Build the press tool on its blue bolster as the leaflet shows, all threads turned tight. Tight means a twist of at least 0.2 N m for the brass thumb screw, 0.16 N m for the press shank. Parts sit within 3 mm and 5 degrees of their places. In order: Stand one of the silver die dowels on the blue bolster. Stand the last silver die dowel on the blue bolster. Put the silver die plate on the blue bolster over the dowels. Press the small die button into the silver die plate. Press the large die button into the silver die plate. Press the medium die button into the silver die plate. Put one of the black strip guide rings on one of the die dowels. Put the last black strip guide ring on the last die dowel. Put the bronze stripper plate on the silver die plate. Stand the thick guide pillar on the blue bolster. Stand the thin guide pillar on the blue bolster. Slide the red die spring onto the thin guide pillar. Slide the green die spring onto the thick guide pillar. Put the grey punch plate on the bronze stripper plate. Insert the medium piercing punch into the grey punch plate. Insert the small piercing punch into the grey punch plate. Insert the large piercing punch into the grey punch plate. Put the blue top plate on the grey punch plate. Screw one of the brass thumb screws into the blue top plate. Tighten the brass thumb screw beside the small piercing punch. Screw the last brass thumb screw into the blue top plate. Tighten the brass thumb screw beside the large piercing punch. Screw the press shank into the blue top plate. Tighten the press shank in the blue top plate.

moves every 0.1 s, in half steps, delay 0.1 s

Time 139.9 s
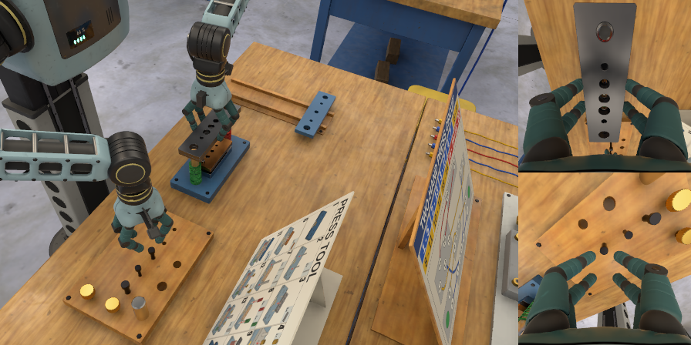C549 R458683363500600500415500448023t519481632i519520632m481520631r481480631e387603346 L486669430500600500590500457049t519532630i519467631m481467631r481532631e498600504

hold
hold
R498496506
L498490506
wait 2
L497490503
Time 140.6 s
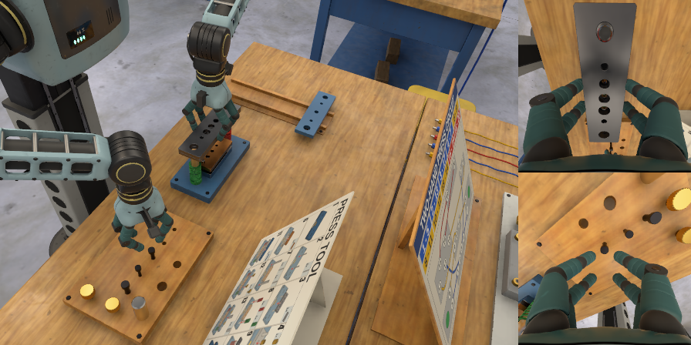C549 R458683363500600500415500448023t519481632i519520632m481520631r481480631e387603346 L486669430500600500590500457049t519532630i519467631m481467631r481532631e499600504

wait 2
L499496504
L499500504
L499502504
L499502504
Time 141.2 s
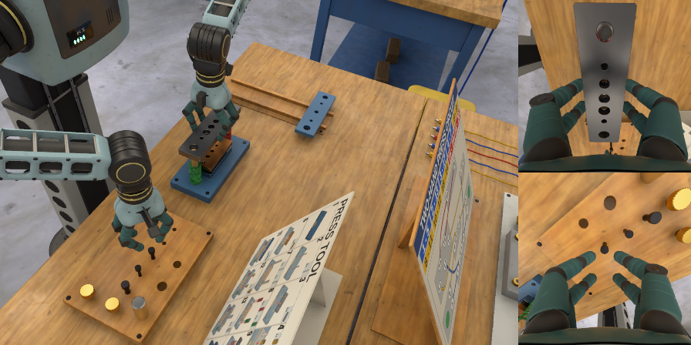C549 R458683363500600500415500448023t519481632i519520632m481520631r481480631e387603346 L486670430500600500590500457049t519532630i519467631m481467631r481532631e499600504

L497500503
L497498503
hold
hold
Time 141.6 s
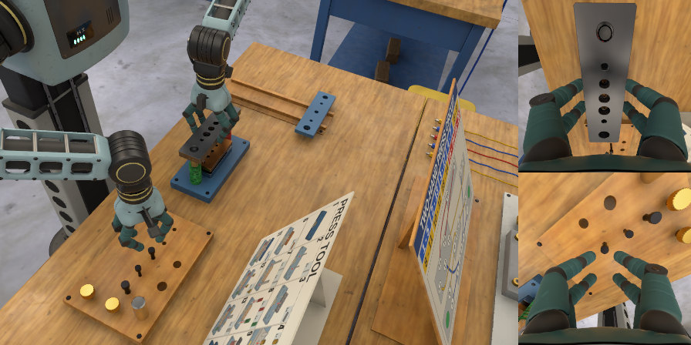C549 R458683363500600500415500448023t519481632i519520632m481520631r481480631e387603346 L486671430500600500590500457049t519532630i519467631m481467631r481532631e499601504

hold
R497506503 L499502504
R497514503 L499514504
R497528503 L499526504
R497538503e511516499 L497534503
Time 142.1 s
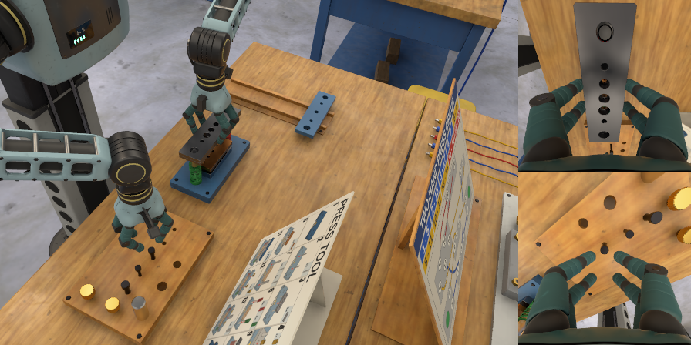C549 R458684363500600500415500448023t519481632i519520632m481520631r481480631e387603346 L486672430500600500590500457049t519532630i519467631m481467631r481532631e499601504

R497536503e511522499 L497532503
R499528504t500506500i500494500m500495500r500506500e511524499 L497530501t500477494i500535488m500535488r500466488
R499514504500498500500 Lt500492499i500512498m500512498r500488498
Rt500507500i500494500m500495500r500506500 L499506504t500501500i500499500m500499500r500501500
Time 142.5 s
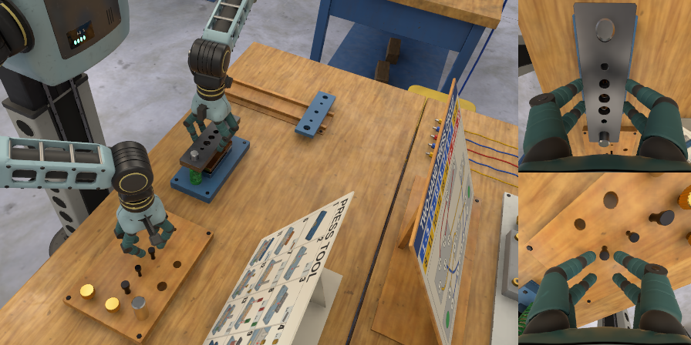C549 R458689363500600500415500448021t519482632i519519632m481519631r481481632e389606346 L486679430500600500590500457049t519532630i519467631m481467631r481532631e499604503

Ri500494500m500495500r500506500 Lt500503500i500497500m500497500r500503500
Rt500503499i500497499m500498499r500503499 L499498504t500505500i500496500m500496500r500505500
R499500502500502500500t500505498i500492497m500494498r500507497 L499488504t500507500i500493500m500493500r500507500
Rt500508496i500488494m500490495r500510495 L501474504i500495500m500495500
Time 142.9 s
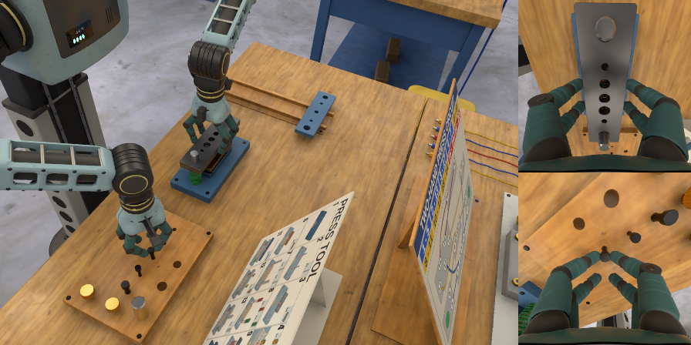C549 R458690363500600500415500447011t519487632i519514632m481513631r481488631e389607346 L486679430500600500590500457056t519536630i519464631m481464631r481536631e499605503

Rt500509496i500486494m500489495r500511495 L511454512r500504500
R499496504t500510496i500485494m500491496 L526438523t500501501r500501500
R497486503 L552436541
R499470504t500509497m500494498 L577444557
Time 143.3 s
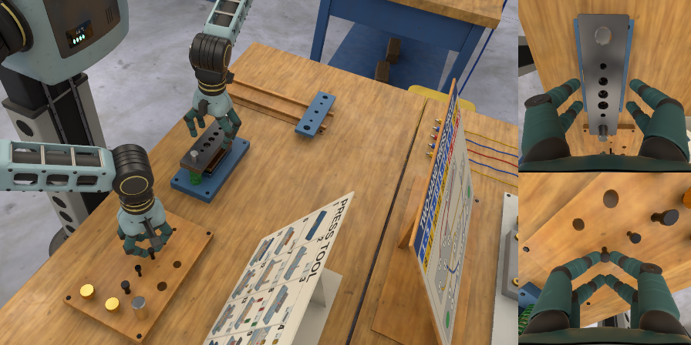C549 R458690363500600500414500448009t519489631i519513631m481507628r481495628e389607346 L487674431500600500590500457066t519541631i519459631m481459631r481541631e499602505

R501446509 L595460571
R504428520 L607476579
R511422552 L611496582
R518426583500498500500 L612516585
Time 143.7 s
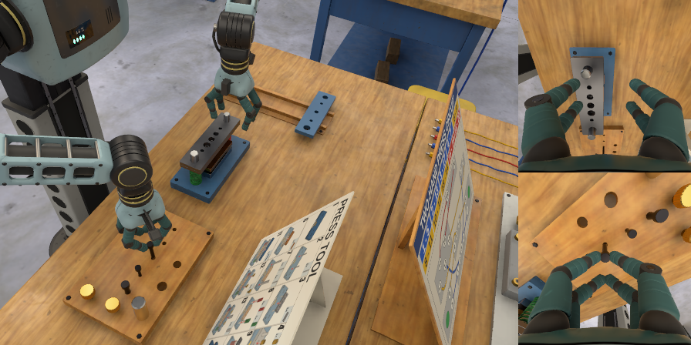C549 R458684364500600500414500448009t519489631i519513631m481507628r481494628e387605346 L500667440500600500590500457066t519541631i519459631m481459631r481541631e500600517

R527434611e561466513 L610530584e499514558
R532438627e578460520 L610540584
R533438636499498502500 L609542582
R534438640 L609544582
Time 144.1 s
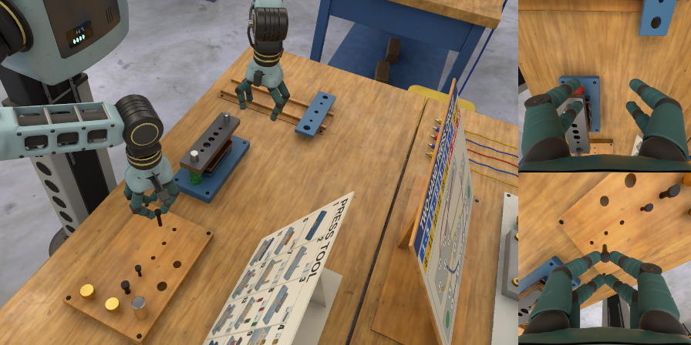C549 R462673378500600500415500448009t519489631i519513631m481507628r481494628e394601347 L517670453500600500590500457066t519541631i519459631m481459631r481541631e500602527

R534440642 L609544582
R534442642502498501500 L609546582
R533446644 L607546581
R535454645503498499500e602464571 L605546581
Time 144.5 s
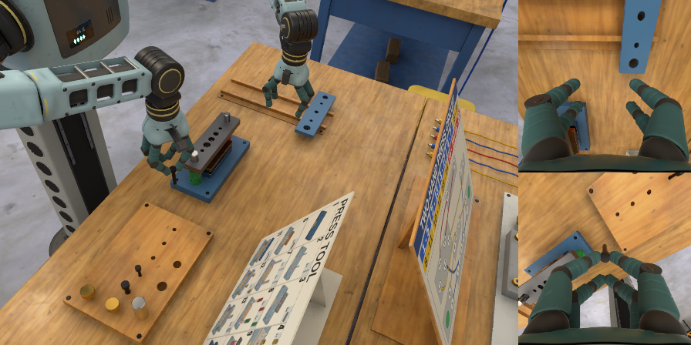C549 R467664400500600499415499447009t519489631i519513631m481507628r481494628e409594353 L535677465499600500590501457066t519541631i519459631m481459631r481541631e500606532

R536472647 L600542575
R536492649503498499500 L592538568
R533508644 L571530553
R531516635503498499500 L549522538
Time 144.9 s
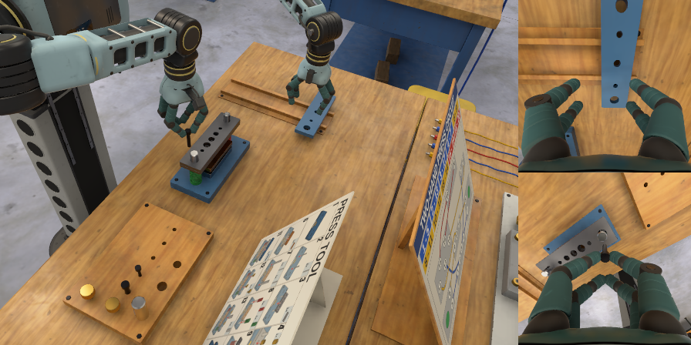C549 R473659422500600499416499446009t519489631i519513631m481507628r481494628e424589365 L551684477499600500590501457066t519541631i519459631m481459631r481541631e500611532

R523516608 L527514521
R516514578 L512510508
R509510547
R504510522 L499502497
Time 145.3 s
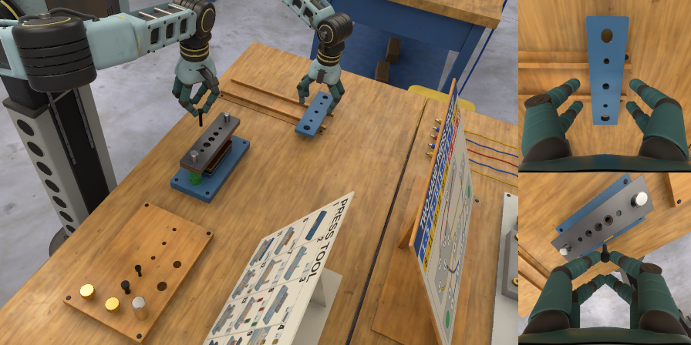C549 R477661439499600499416499445009t519489631i519513631m481507628r481494628e436590378 L557687482499600500590500457066t519541631i519459631m481459631r481541631e501613531

R500510508
R497510501 L496500499
hold
R498504499
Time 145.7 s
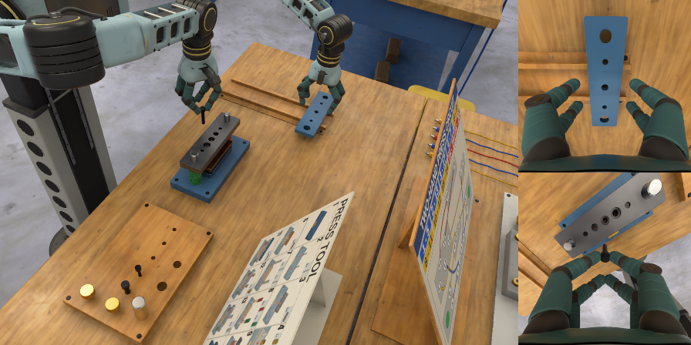C549 R478663443500600500416500445009t519489631i519513631m481507628r481494628e438591380 L558688482500600500590500457066t519541631i519459631m481459631r481541631e501613530

hold
hold
R496500499
R496500499
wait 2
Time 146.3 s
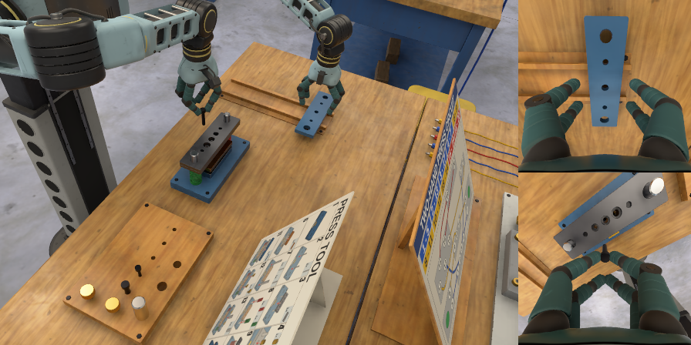C549 R478664443500600500416500445009t519489631i519513631m481507628r481494628e438591380 L557688482500600500590500457066t519541631i519459631m481459631r481541631e501613530

hold
hold
R497500497 L497496497
R497500495
hold
L497498497
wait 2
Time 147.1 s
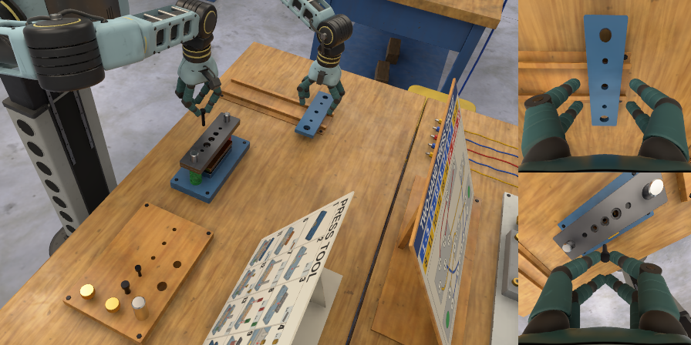C549 R478664442500600500416500445009t519489631i519513631m481507628r481494628e438592379 L557688482500600500590500457066t519541631i519459631m481459631r481541631e501613530

hold
R504500489
R509502478
R520504462499500502500
R527508454501500503500
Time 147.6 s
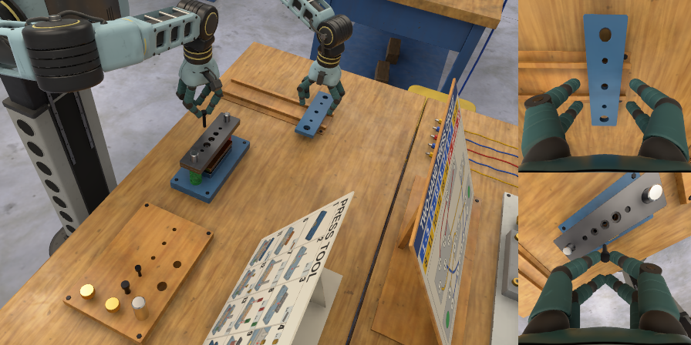C549 R479664441500600500416500445009t519489631i519513631m481507628r481494628e437592379 L557688482500600500590500457066t519541631i519459631m481459631r481541631e501613530

R524514457
R516520467
R508520481 L496498501
R502518492
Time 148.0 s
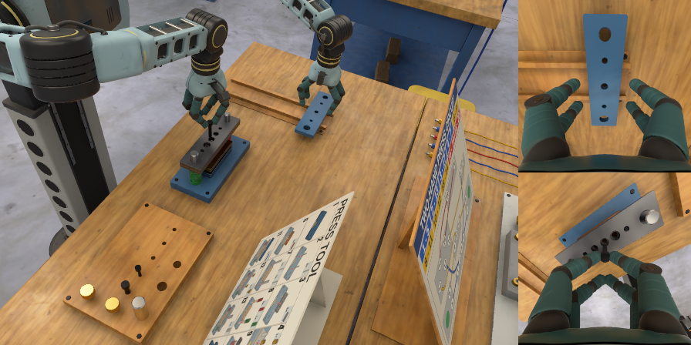C549 R483666435499600501416499445009t519489631i519513631m481507628r481494628e436594376 L558688482500600500590500457066t519541631i519459631m481459631r481541631e501613530

R499516496
R499514497
R498512499
R496508499
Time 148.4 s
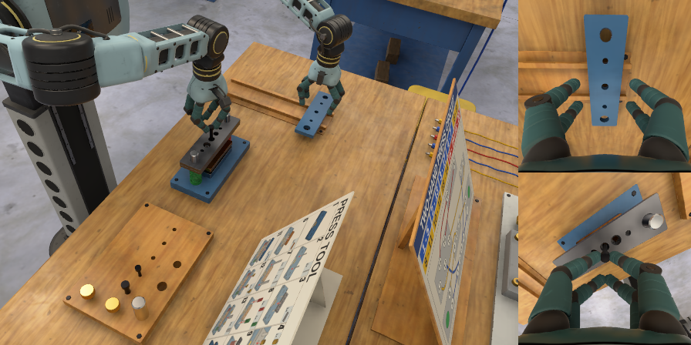C549 R483669434499600501416499445009t519489631i519513631m481507628r481494628e437595376 L557688482500600500590500457066t519541631i519459631m481459631r481541631e501613530

hold
R496502499
hold
hold
R498506499
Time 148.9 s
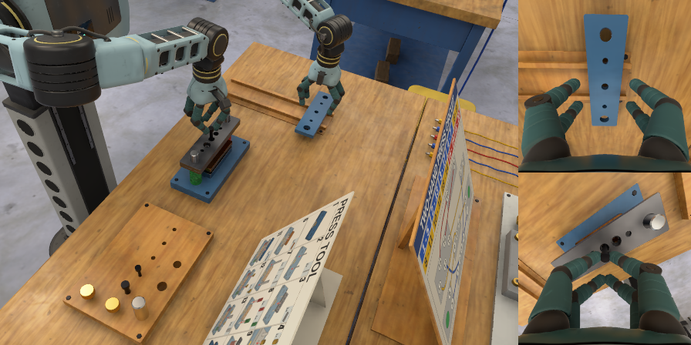C549 R483670434499600501416499445009t519489631i519513631m481507628r481494628e437596376 L557688482500600500590500457066t519541631i519459631m481459631r481541631e501613530

R498512499
R498522499
R496528499
R496526499
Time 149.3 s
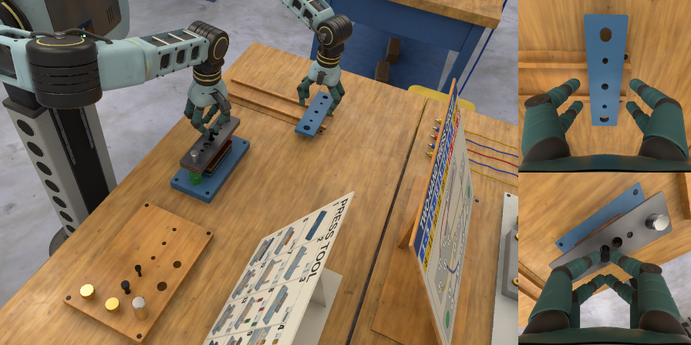C549 R483672434499600501416499445009t519489631i519513631m481507628r481494628e437597376 L557688482500600500590500457066t519541631i519459631m481459631r481541631e501613530

R496520499t500507497i500489496m500496498r500504498
Rt500502499i500496498m500498499r500501499
R498504499500498500500t500499500i500501500m500501500r500499500
Rt500497500i500503500m500503500r500497500
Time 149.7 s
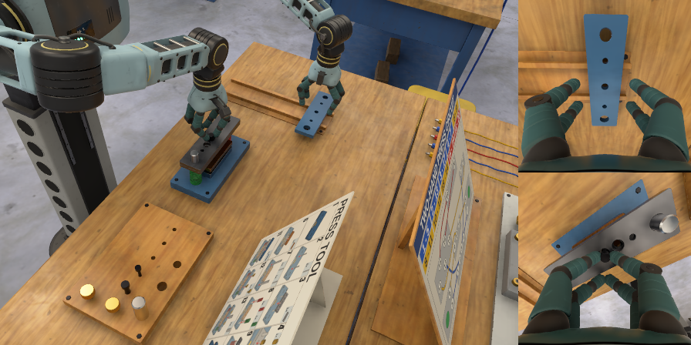C549 R483675434499600501416499445010t519488631i519514631m481507629r481494628e438598376 L557688482500600500590500457066t519541631i519459631m481459631r481541631e501613530

R498500499500500500500t500495500i500505500m500505500r500495500
Rt500492500i500507500m500508502r500491502
Rt500495500i500504500m500508502r500491502
R496498499t500497500i500501500m500507502r500492502
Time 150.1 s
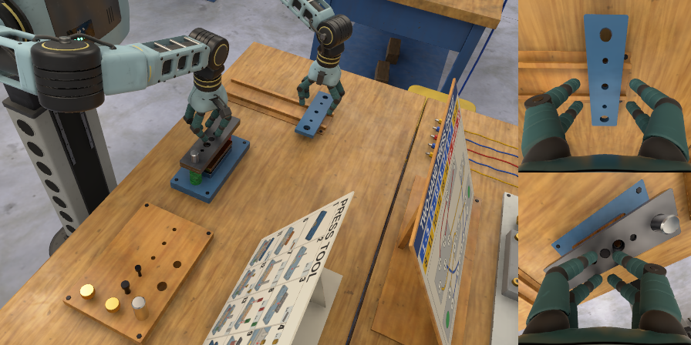C549 R483676434499600500416499445022t519482631i519520631m481513629r481487629e438599377 L557688482500600500590500457066t519541631i519459631m481459631r481541631e501613530

Rm500505501
Rt500499500r500497501
hold
Rt500501500
Rt500501500
hold
R496488499e499492502
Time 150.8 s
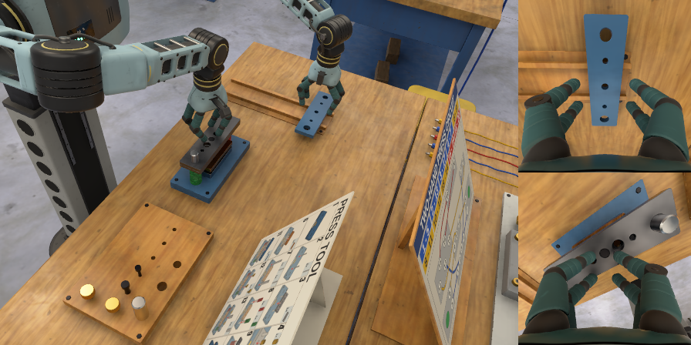C549 R483675434499600500416499445023t519481631i519520631m481519631r481481631e438599377 L557688482500600500590500457066t519541631i519459631m481459631r481541631e501613530

R495476494500498500500e494482498
R489462480500494500500e482476484
R481454459500486500500t500501500i500498499m500499500r500501500
R468456427501476498500i500499500m500500501
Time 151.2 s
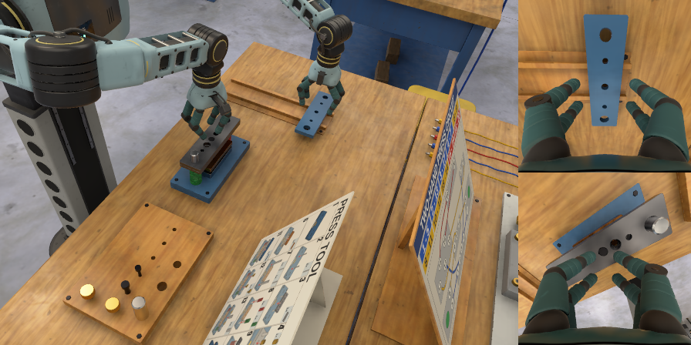C549 R483672433499600500417499444023t519481631i519520631m481519631r481481631e437596376 L557688482500600500590500457066t519541631i519459631m481459631r481541631e501613530

R457464401500466500500
R451478382500460500500
R447492373500456500500
R446506370500454500500
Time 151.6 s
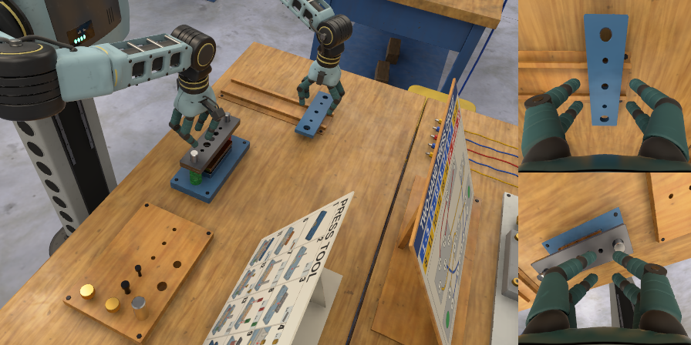C549 R477667418500600501428500430021t519482631i519519631m481519632r481482631e427594366 L557688482500600500590500457066t519541631i519459631m481459631r481541631e501613530

R446518370498454499500m500500499
R446526370497454501500r500499500e403520443
R446530370497456501500
R446532370497456501500
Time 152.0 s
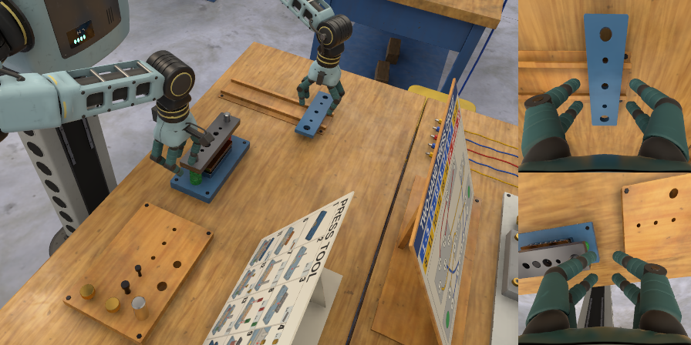C549 R470669398500600501447500415021t519482631i519519631m481519631r481482631e412597354 L557688482500600500590500457066t519541631i519459631m481459631r481541631e501613530

R445532372500456500500
R445534372500456500500
R445534372498456499500
R446534370498456499500
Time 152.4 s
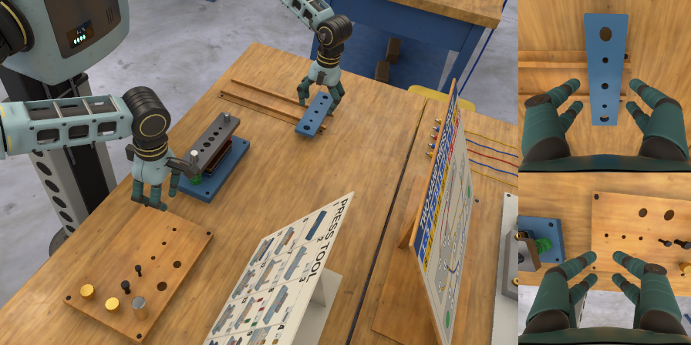C549 R462674378500600501468501405021t519482631i519519631m481519631r481481631e396601348 L557688482500600500590500457066t519541631i519459631m481459631r481541631e501613530

R447532373498456499500
R449532380497458501500e434518496
R453528393497462501500
R465520418497470501500
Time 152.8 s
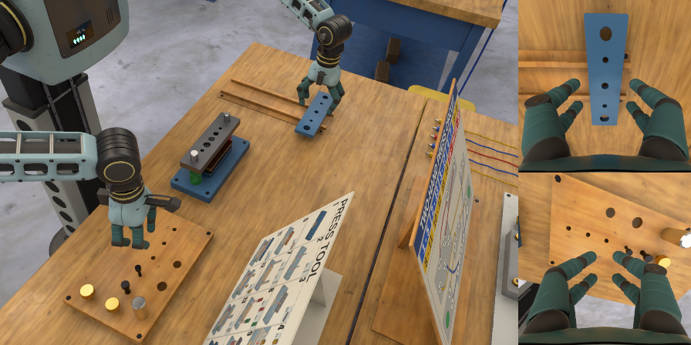C549 R455679358500600501491501400021t519482631i519519631m481519631r481481631e382606345 L557688482500600500590500457066t519541631i519459631m481459631r481541631e501613530

R474514442498478499500
R485510466
R490510484
hold
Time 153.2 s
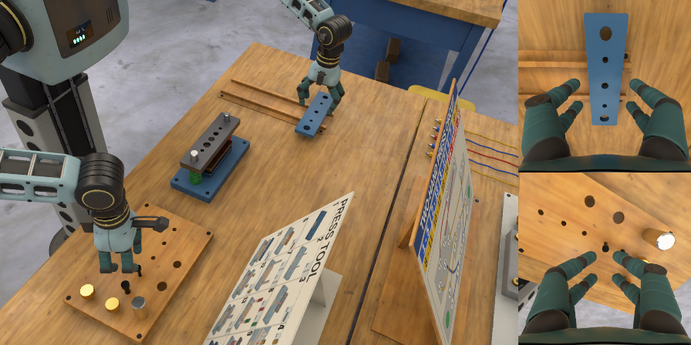C549 R451682349500600500503500400021t519482631i519519631m481519631r481481631e377607346 L557688482500600500590500457066t519541631i519459631m481459631r481541631e501613530

R498504499
hold
hold
hold
hold
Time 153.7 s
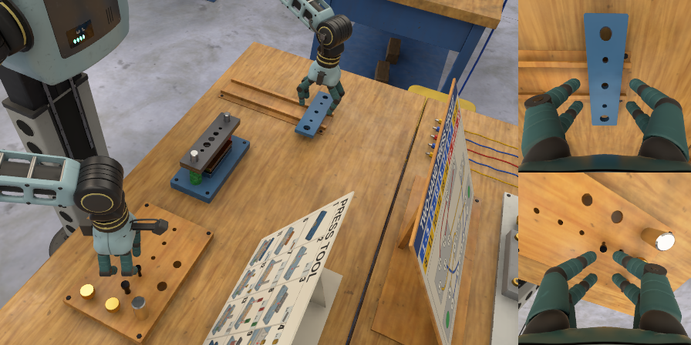C549 R451683348500600500503500400021t519482631i519519631m481519631r481481631e376608346 L557688482500600500590500457066t519541631i519459631m481459631r481541631e501613530

hold
R499498504
hold
R501498504
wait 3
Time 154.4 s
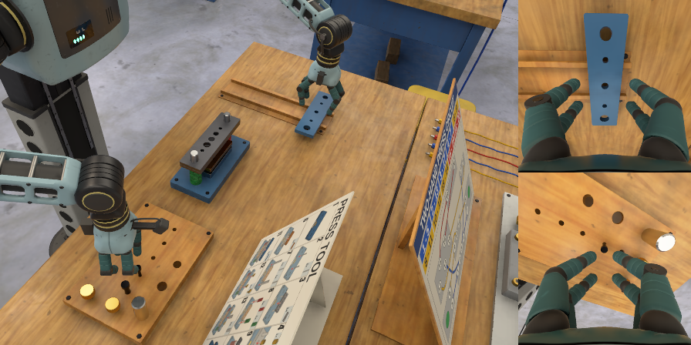C549 R451683349500600500503500400021t519482631i519519631m481519631r481481631e377607346 L557688482500600500590500457066t519541631i519459631m481459631r481541631e501613530

R497508501
R497516503
R497530503
R497540503
R497538501
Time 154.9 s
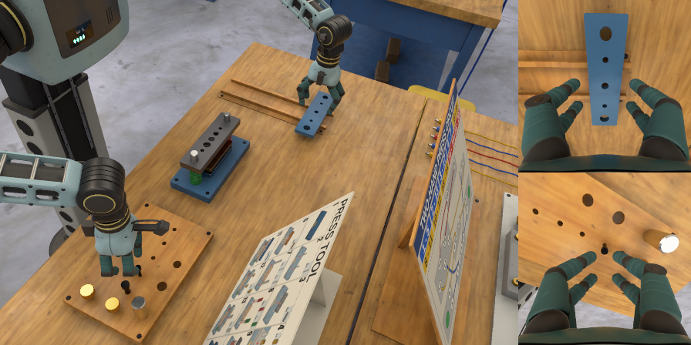C549 R451685349500600500503500400021t519482631i519519631m481519631r481481631e377608345 L557688482500600500590500457066t519541631i519459631m481459631r481541631e501613530

R497528501t500505500i500494500m500496500r500505500
R497516501
Rt500505500i500494500m500496500r500505500 L497498501
Rt500505500i500494500m500496500r500505500
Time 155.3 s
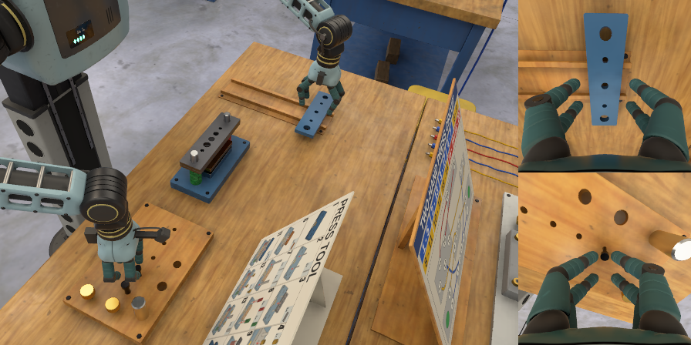C549 R451690349500600500503500400014t519485631i519515631m481516631r481484631e378609345 L557688482500600500590500457066t519541631i519459631m481459631r481541631e501613530

Rt500505500i500494500m500496500r500505500
Rt500500499i500499499m500496500r500505500
Rt500499499m500496500r500505500
Rm500496500r500505500
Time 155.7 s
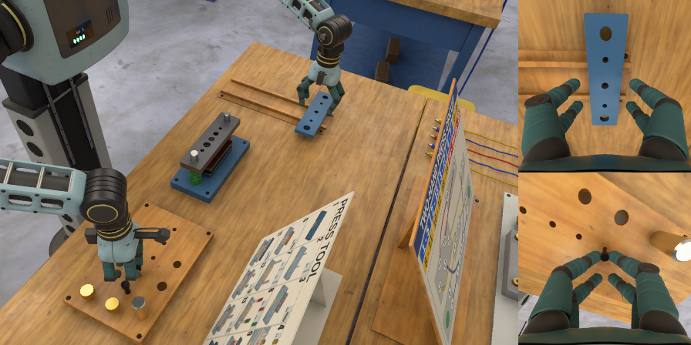C549 R451690349500600500503500400009t519488632i519513632m481512631r481489631e378609345 L557688482500600500590500457066t519541631i519459631m481459631r481541631e501613530

Rm500496500r500505500
Rm500496500
Rm500496500
Rt500501500i500498500m500499500r500502499
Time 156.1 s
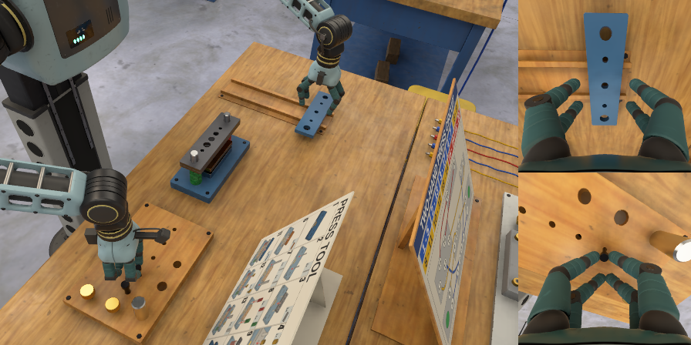C549 R451690349500600500503500400010t519486631i519513631m481508631r481494631e378609345 L557688481500600500590500457066t519541631i519459631m481459631r481541631e501613530

R499496502t500504498i500493497m500494497r500507496
R499486502t500507497i500488495m500490494r500512494
R499472502t500508497i500487495m500488494r500513494
R500450506i500488495
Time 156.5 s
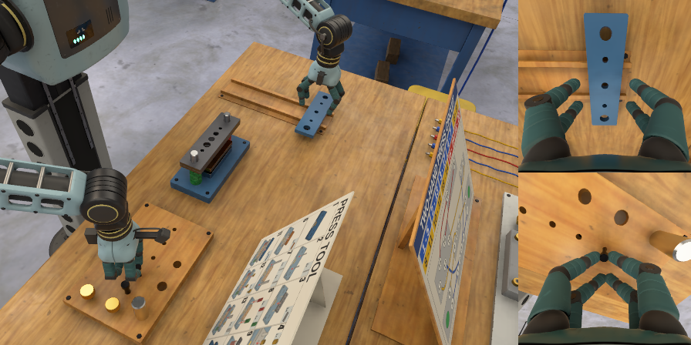C549 R451690349500600500503500400008t519488630i519511631m481507631r481495631e378609345 L557688481500600500590500457066t519541631i519459631m481459631r481541631e501613530

R505430518500496500500r500512494
R512426550500492500500
R523432582499486502500e527470500
R531442610499482502500
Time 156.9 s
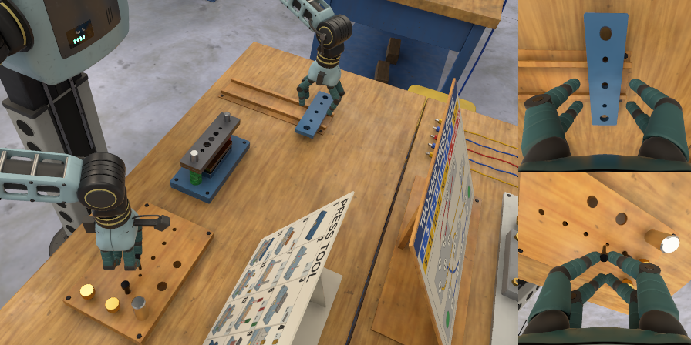C549 R452681351501600500504500400007t519488630i519511630m481507630r481496631e377607346 L557688481500600500590500457066t519541631i519459631m481459631r481541631e501613530

R538446627499478502500
R540448636500476500500
R540448642502476501500
R539448644502476501500
